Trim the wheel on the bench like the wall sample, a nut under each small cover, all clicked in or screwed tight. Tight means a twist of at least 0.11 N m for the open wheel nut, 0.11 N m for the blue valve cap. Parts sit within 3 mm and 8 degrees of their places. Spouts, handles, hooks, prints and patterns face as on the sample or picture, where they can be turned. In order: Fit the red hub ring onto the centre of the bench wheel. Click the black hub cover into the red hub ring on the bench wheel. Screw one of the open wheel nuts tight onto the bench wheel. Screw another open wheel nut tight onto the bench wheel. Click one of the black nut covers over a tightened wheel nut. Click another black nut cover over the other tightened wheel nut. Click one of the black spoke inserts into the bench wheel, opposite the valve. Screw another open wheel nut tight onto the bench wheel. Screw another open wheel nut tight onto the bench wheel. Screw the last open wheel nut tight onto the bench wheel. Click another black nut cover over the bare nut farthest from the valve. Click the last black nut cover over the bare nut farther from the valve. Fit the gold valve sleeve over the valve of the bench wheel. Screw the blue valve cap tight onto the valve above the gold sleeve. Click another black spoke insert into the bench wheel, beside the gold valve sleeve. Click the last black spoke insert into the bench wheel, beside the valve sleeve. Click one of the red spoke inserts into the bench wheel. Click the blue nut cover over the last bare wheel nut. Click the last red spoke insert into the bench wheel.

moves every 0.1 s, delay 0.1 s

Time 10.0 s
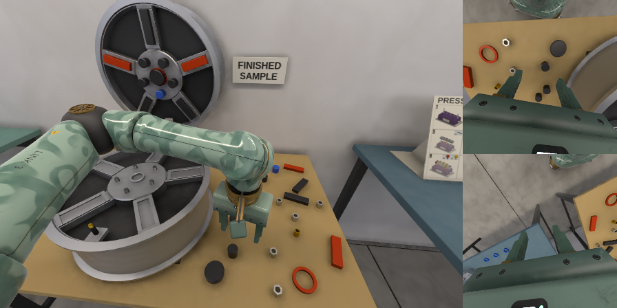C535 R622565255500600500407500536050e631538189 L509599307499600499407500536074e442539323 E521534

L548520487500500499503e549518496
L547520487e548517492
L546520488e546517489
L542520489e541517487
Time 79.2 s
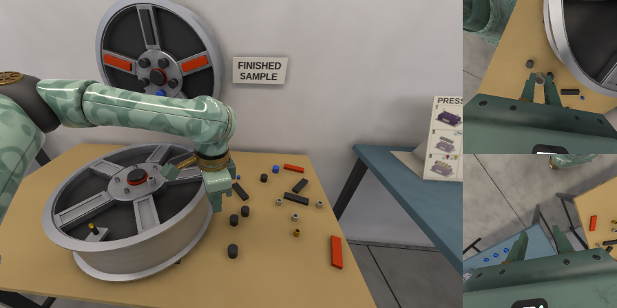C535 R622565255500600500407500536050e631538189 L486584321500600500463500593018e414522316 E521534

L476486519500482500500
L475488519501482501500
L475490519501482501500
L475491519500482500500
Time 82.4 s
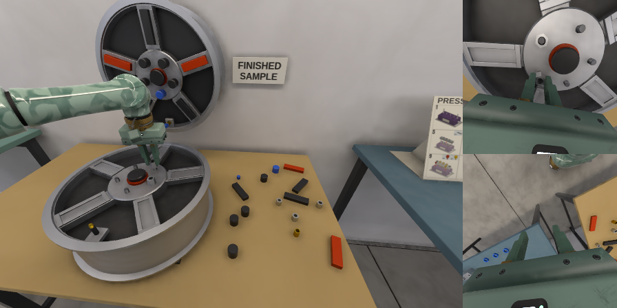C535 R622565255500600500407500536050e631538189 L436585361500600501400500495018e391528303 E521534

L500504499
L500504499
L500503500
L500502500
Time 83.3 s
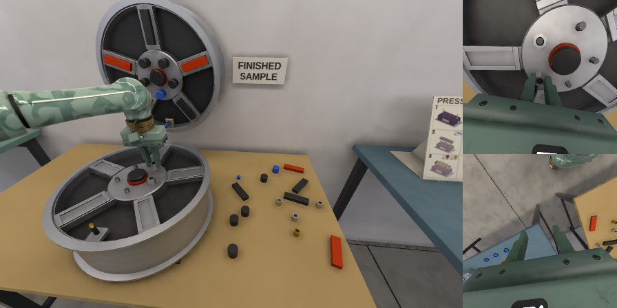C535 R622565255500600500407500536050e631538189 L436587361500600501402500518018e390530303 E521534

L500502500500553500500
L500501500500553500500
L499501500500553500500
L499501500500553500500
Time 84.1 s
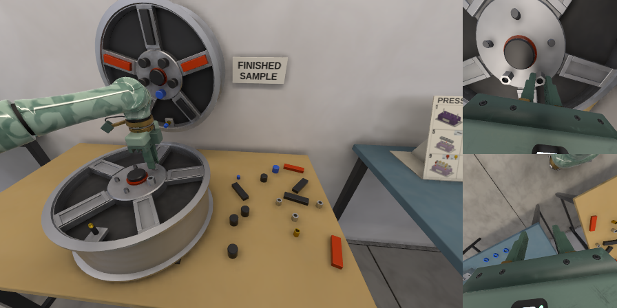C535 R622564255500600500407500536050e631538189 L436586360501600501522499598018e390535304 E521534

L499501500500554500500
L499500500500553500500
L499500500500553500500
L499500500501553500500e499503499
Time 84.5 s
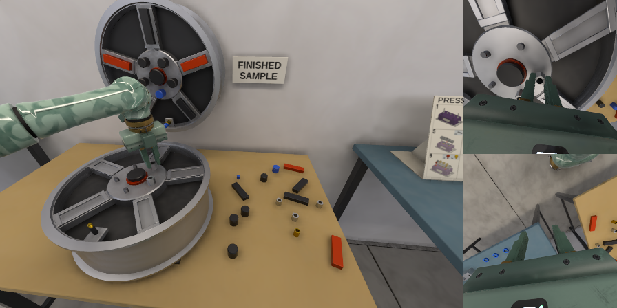C535 R622564254500600500407500536050e631538189 L436586360501600501586499551018e389538304 E521534

L499500500501553501500
L499500500500553501500
L499500500500552501500
L499500500500552500500
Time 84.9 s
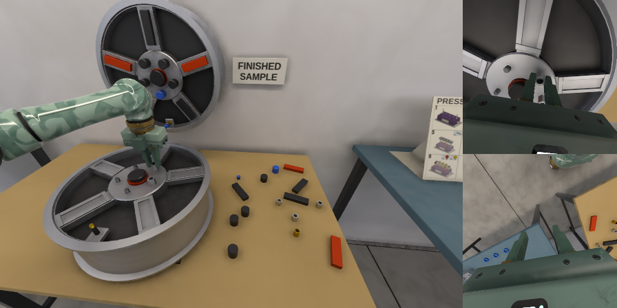C535 R622565255500600500407500536050e631538189 L436587361500600501596500472018e390540304 E521534

L499500500500553501500
L499499500500553501500
L499499500500549500510e500503500
L499499500500530500500
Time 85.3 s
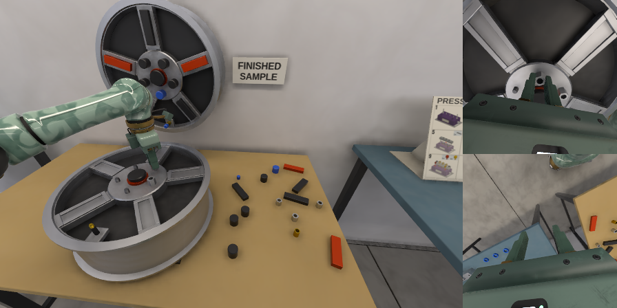C535 R622565255500600500407500536050e631538189 L436587360501600501547500412018e390543304 E521534

L500500500500510501500
hold
L500500499500500500500
hold
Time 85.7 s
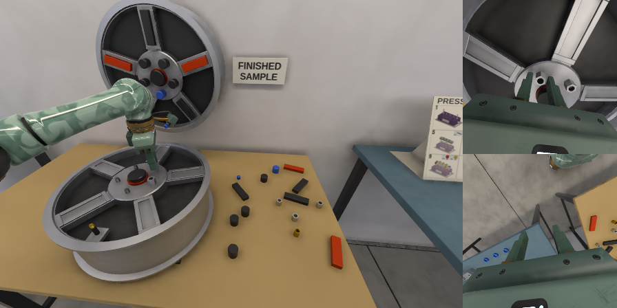C535 R622565255500600500407500536050e631538189 L436587361500600501531501405028e390543304 E521534

hold
L500499500
hold
L500499500500496500500
L500500499500478500500
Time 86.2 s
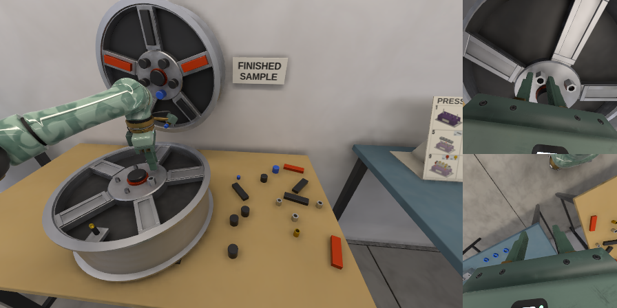C535 R622565255500600500407500536050e631538189 L436587361500600501532501405028e390543305 E521534

L500500499500458500500
L500499500501449500500
L500499500501447500500
L500499500500447499500e499492499
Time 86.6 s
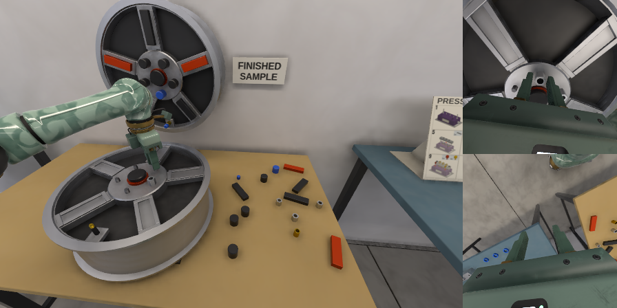C535 R622565255500600500407500536050e631538189 L436587361500600501581501442028e390541304 E521534

L500500499500448499500
L499500499500448500500
L499499499500447500500
L500499500500447500500
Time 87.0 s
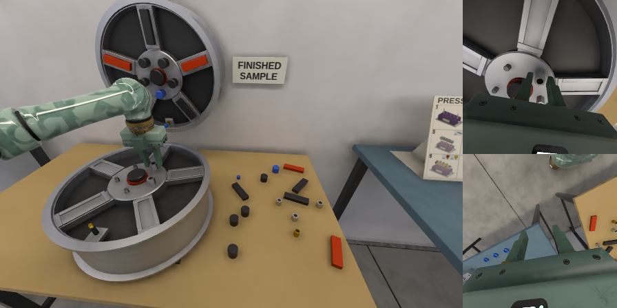C535 R622565255500600500407500536050e631538189 L436587360500600501598500519028e389538304 E521534

L500499500500448500500
L500500499500448500500e500491499
L500500499500448500500
L500499500500448500500
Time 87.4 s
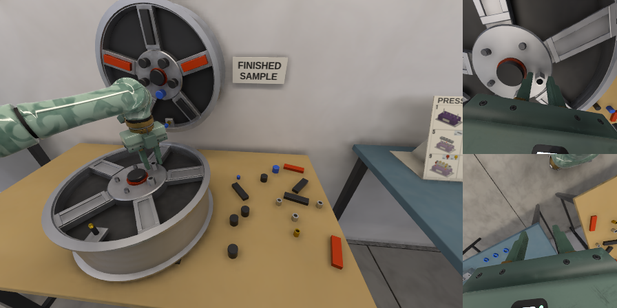C535 R622565255500600500407500536050e631538189 L436587360500600501555499584028e390535304 E521534

L500499500500448500500
L500499500500448500500
L500500499500447500500
L500500499501447500500
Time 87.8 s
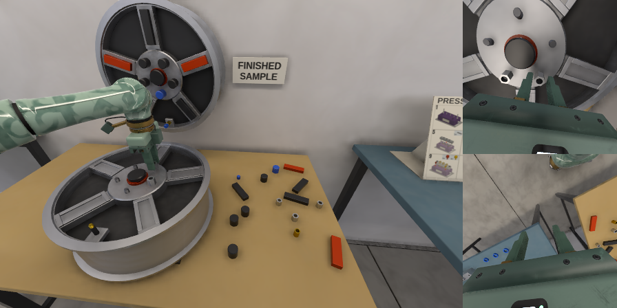C535 R622565255500600500407500536050e631538189 L436587361500600501478500597028e390533304 E521534

L500500500501448500500e500492499
L500499500500448499500
L500499499500448499500
L499500499500447500500
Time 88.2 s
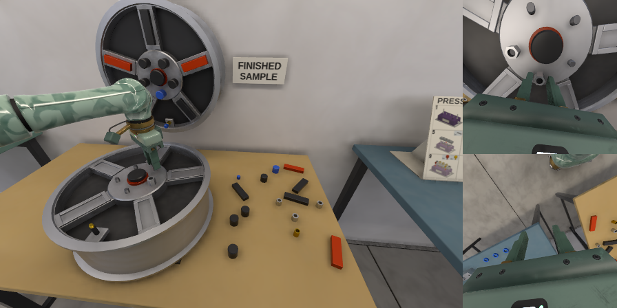C535 R622565255500600500407500536050e631538189 L436587361501600501414500551028e390531303 E521534

L500499500500448500500
L500499500500448499500e503490499
L500500499500447499500
L500499499500448500500e500499500
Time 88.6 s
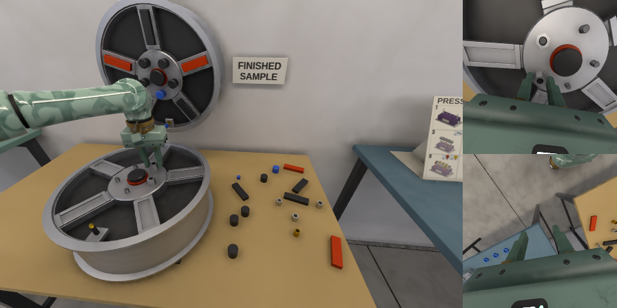C535 R622565255500600500407500536050e631538189 L436587361501600501404501473028e391527303 E521534

L500499500500452500500
L499500500500470500500
L500499499500489500500
hold
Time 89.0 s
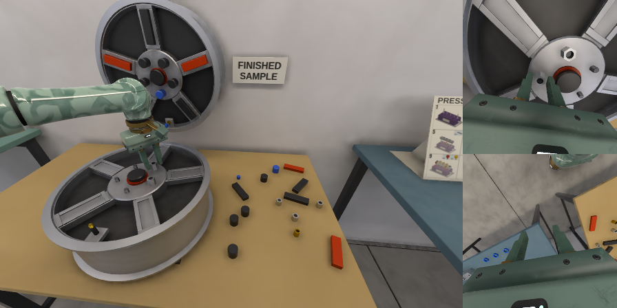C535 R622565255500600500407500536050e631538189 L436587360500600501433501426028e391527303 E521534

L500500500500501500472
hold
hold
hold
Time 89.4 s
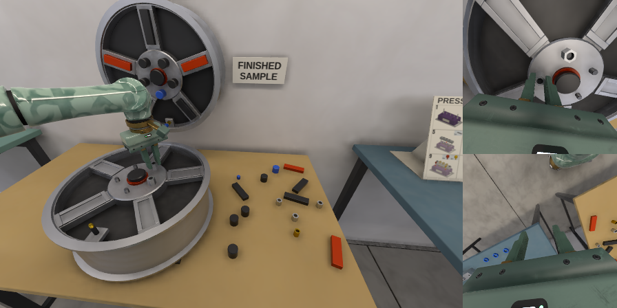C535 R622565255500600500407500536050e631538189 L436587361500600501433501426018e391527303 E521534

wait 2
L500500500500522500500
L500500500500544500500
L500500500500552500500
L500500500500553500500
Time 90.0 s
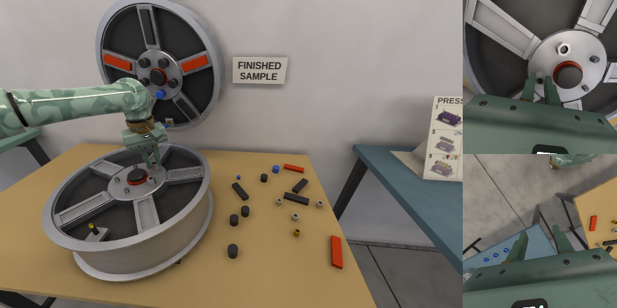C535 R622565255500600500407500536050e631538189 L436587360500600501408501460018e390529303 E521534

L500500500500553500500
L500500500500552500500
L499500500500552500500e499503500
L499500500500552500500
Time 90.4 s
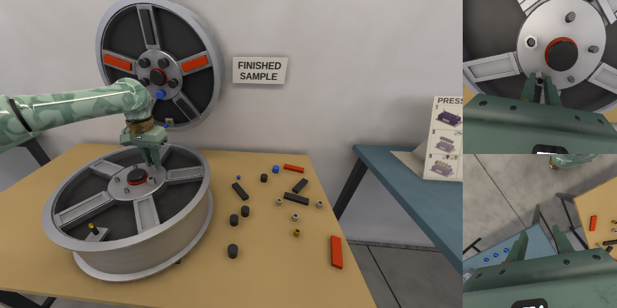C535 R622565255500600500407500536050e631538189 L436587360501600501408500539018e390532303 E521534

L499500500500552500500
L499500500500553500500
L499500500500553501500
L499500500500552501500
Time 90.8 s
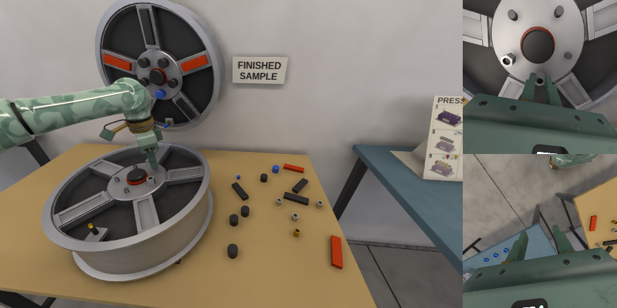C535 R622565255500600500407500536050e631538189 L436587360501600501465500594018e390535304 E521534

L499500500500552500500
L499500500501552500500
L499499500501553500500e499502499
L499499500500553500500
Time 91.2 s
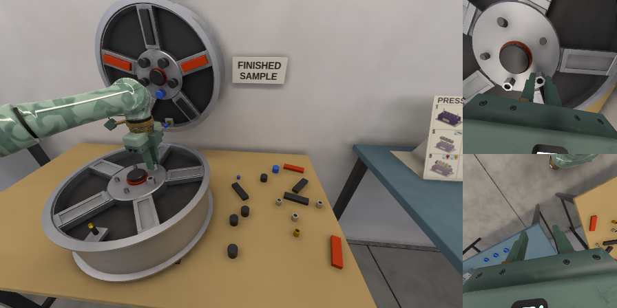C535 R622565255500600500407500536050e631538189 L436587360501600501543499590018e389537304 E521534

L499499500500552501500
L499499500501552501500
L499499500500553500500
L499499500500552500500
